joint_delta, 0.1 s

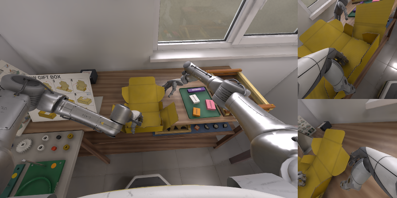R joints 56 31 -52 38 115 -70 -5, 691 -173 53, -59 58 -56, 81 47 -36, 61, tips 12 13 134, 25 89 135, 6 89 135, -11 90 131. L joints 68 41 -111 120 23 -55 101, 458 40 29, -24 1 -97, -89 40 22, 78, tips 11 -3 134, 24 -99 136, 6 -97 134, -11 -100 131. Torso joints 809. Base. Camera 127 -6 702, 63 -5 -78, -8 -100 0

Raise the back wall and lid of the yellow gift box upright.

R471550490604534528491506t499496500i500504500m500504500r500504500 L500493495478527525485508t501495500i500500500m502474499r500500500 B500500500
